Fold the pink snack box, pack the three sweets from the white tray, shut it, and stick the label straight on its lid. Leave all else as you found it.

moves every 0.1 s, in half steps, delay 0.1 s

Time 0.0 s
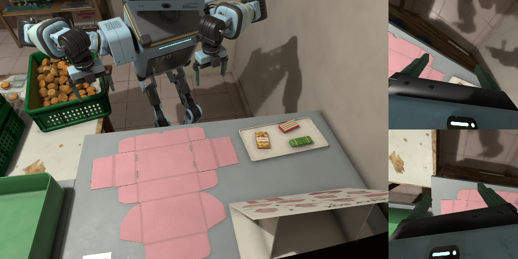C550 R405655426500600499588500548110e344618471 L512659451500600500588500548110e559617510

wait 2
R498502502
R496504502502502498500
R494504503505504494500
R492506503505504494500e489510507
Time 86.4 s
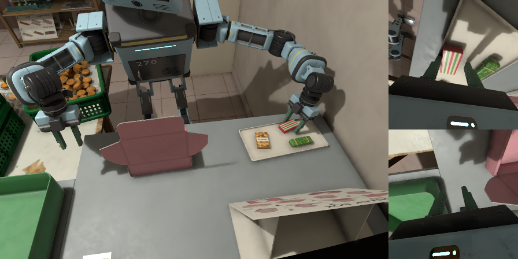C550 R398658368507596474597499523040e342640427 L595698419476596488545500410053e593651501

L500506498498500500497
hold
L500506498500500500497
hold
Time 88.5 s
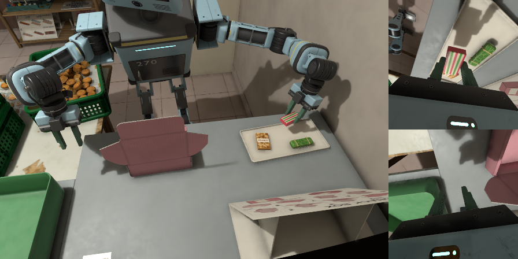C550 R398658368507596474597499523040e342640427 L584682417477596485552499415038e593647500

L398490474500476500500
L398490474500476502500
L398486474500474502500
L398482474500474502500e484496454
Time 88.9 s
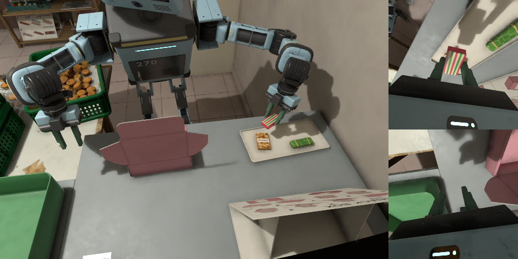C550 R398658368507596474597499523040e342640427 L565680412480596481566499425038e591648494

L400478474500474500500e481494450
L402474474500476500500e475494443
L402472474500476502500e470490437
L402472474500476502500
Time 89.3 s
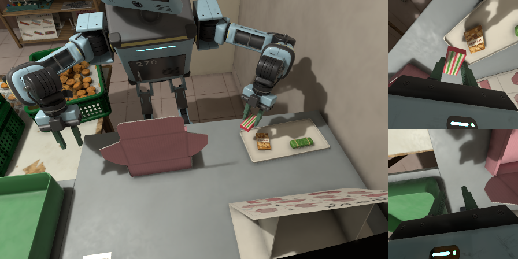C550 R398658368507596474597499523040e342640427 L543674406484596478579499438038e585646481

L404470476500476502500
L402468476500476502500
L404468476500476500500
L404470474500476500500
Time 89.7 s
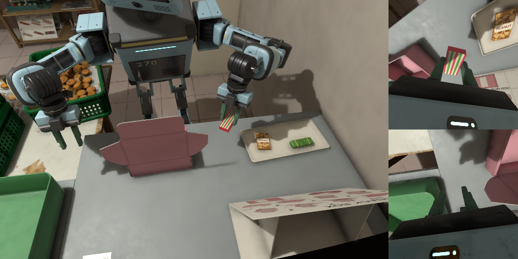C550 R399658368507596474597499523040e342640427 L521668401487596475589500454038e575644466

L404470474500476500500e432470433
L402468476500476500500e430470439
L404470476500476502500e423468442
L404478476500476502500
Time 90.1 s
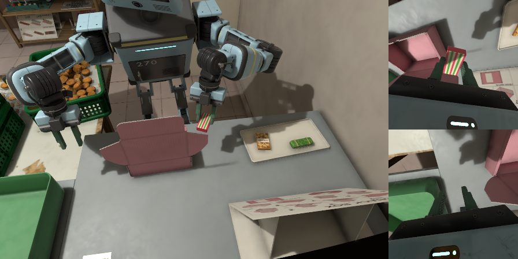C550 R398658368507596474597499523040e342640427 L500661396492596473596499471038e559637452

L404486476498476500500
L404500476500476500500
L404510476500476502500
L406524477500476500500
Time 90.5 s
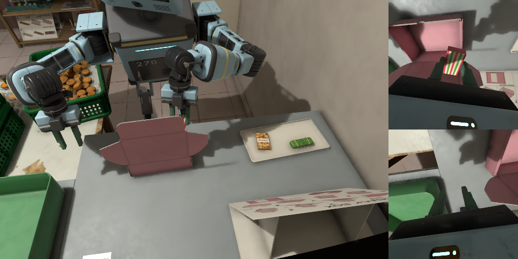C550 R398658368507596474597499523040e342640427 L476660390498596472600500492038e539634443

L406532477498478500500
L406536477498478500500e405502481
L408540479500478502500e407502487
L421550482500480502500
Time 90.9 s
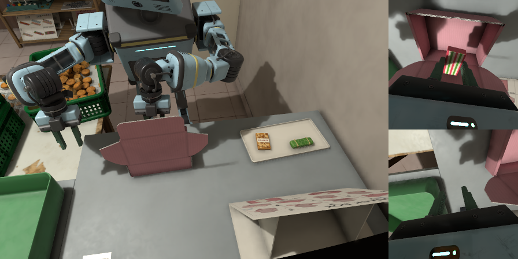C550 R398658368507596474597499523040e342640427 L458666386502596472600500507038e518635438

L443558486498486500500
L471540491498492500500
L492512497
L500500500
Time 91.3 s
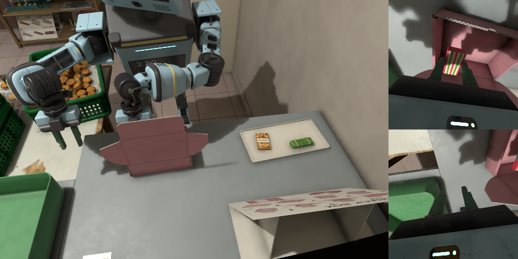C550 R398658368507596474597499523040e342640427 L447676383505596472599500517038e510638438

hold
L500506500
L500544502
L500584502502502500500
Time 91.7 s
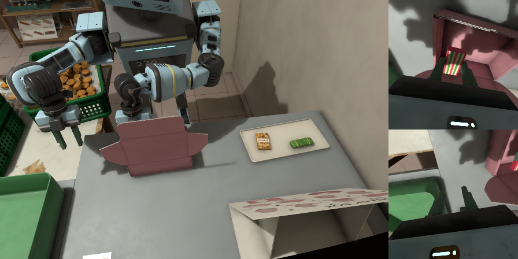C550 R398658368507596474597499523040e342640427 L447677383505596472599500516038e510641438

L500592502
L500580502e508538503
L500556502
L500534500
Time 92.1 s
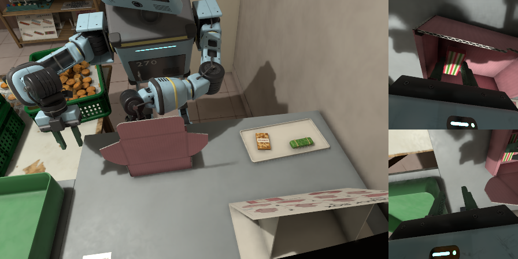C550 R398658368507596474597499523040e342640427 L447697384504596473599500516038e511649438

L500516500
L500506500500500500513
hold
hold
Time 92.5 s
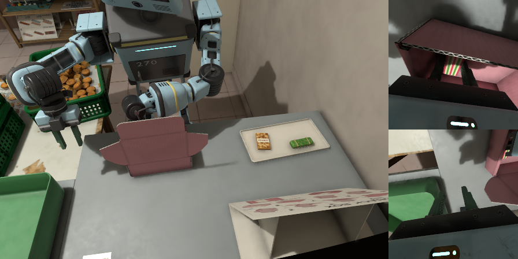C550 R398658368507596474597499523040e342640427 L447699384504596473599500516050e511651438

hold
hold
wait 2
L500464500
L502428500
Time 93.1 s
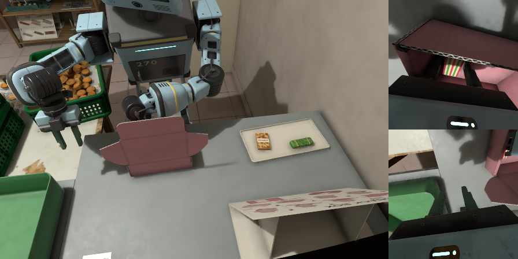C550 R398658368507596474597499523040e342640427 L447696384504596473599500516052e511649438

L504404500
L510402501
L530414503502500500500e522450500
L556436507504502500500
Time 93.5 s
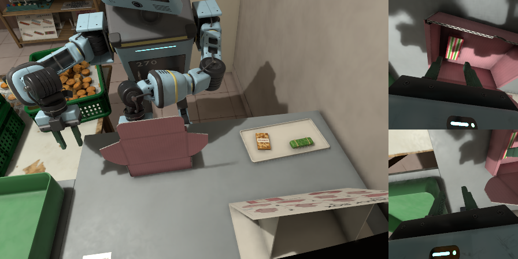C550 R398658368507596474597499523040e342640427 L450676384504596473599500515052e513639438

L583458512504504500500
L599476516506504501523
L607486519506504499500
L607494519506504499500e592502523
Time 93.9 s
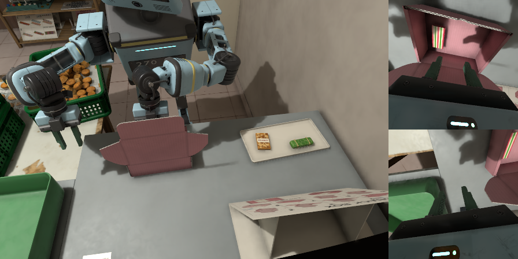C550 R399658368507596474597499523040e342640427 L468669387503597476599500513060e532638440

L607502517506504501500e592504529
L609508517506504501500
L609516519506506501500
L607520519506506499500
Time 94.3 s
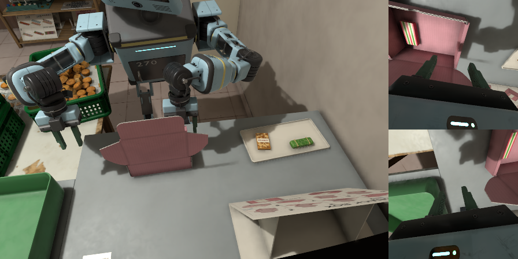C550 R398658368507596474597499523040e342640427 L492670390502598479600500509075e552640448

L609520519508504499500
L609520519508504501500e570510549
L609520517506504501500e567506553
L607520517506504499500
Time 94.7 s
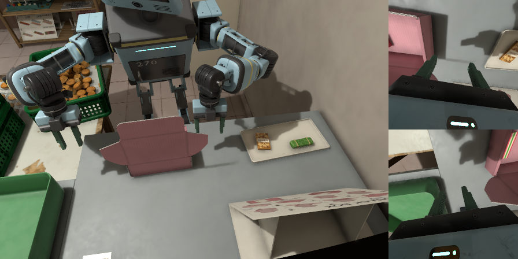C550 R398658368507596474597499523040e342640427 L516675394501599484600500505075e567643458

L607518519506506499500
L609516519506506501500
L611512519506504501500
L609510517506504501500
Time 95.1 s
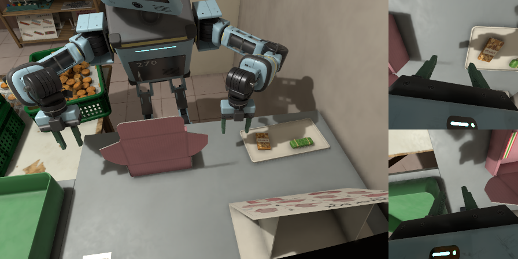C550 R398658368507596474597499523040e342640427 L539678398501599489600500501075e578645470

L605510516504504500500e532496545
L597514516504504498500e526496541
L569534513504502498500e517506528
L533552507
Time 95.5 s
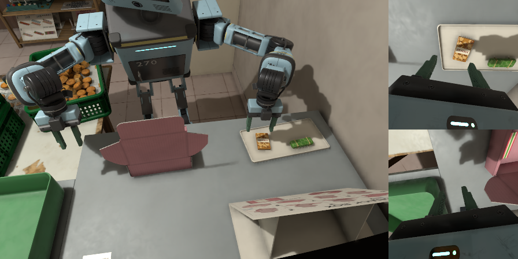C550 R399658368507596474597499523040e342640427 L561681402500600492600500498075e584646478

L512536501
hold
hold
hold
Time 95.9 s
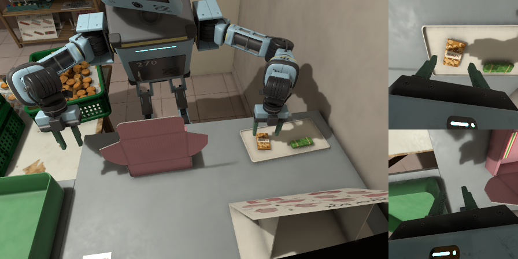C550 R398658368507596474597499523040e342640427 L564687402500600493600499498075e584647479

L500520500500502500500
L500538500500504500500
L500540502
L500532500
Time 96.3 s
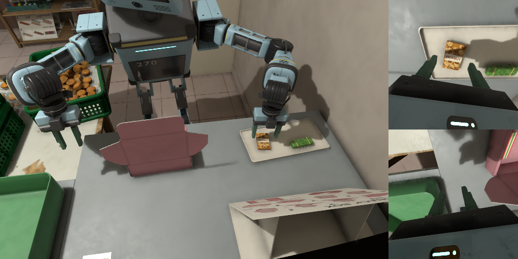C550 R399658368507596474597499523040e342640427 L564694402500600493600499496075e584650480

L500528500
L500526500
L500514500
hold
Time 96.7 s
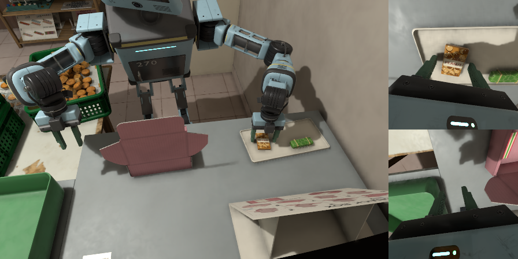C550 R398658368507596474597499523040e342640427 L564699402500600493600499496075e584652480

hold
L500500500500500500497
L500500500500500500496
L500500500500500500497
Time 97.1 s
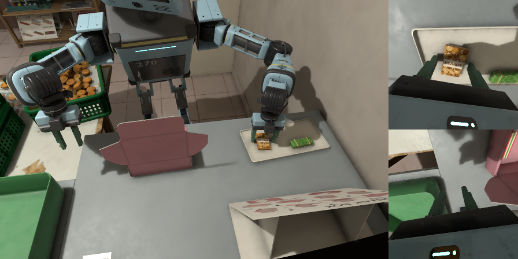C550 R398658368507596474597499523040e342640427 L564699402500600493600499496071e584652480

hold
L500500500500500500497
hold
L500500500500500500497
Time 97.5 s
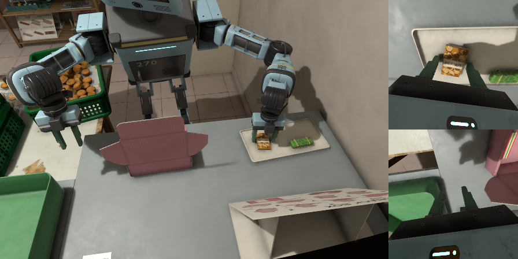C550 R398658368507596474597499523040e342640427 L564699402500600493600499496066e584652480

hold
L500500500500500500497
hold
L500500500500500500497
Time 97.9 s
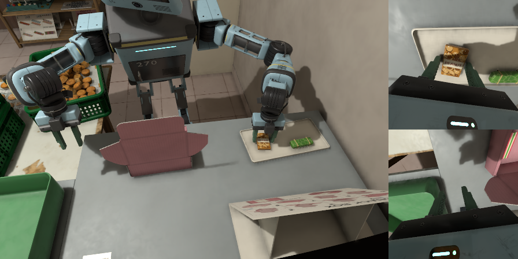C550 R398658368507596474597499523040e342640427 L564699402500600493600499496060e584652480

hold
L500500500500500500497
hold
L500500500500500500497
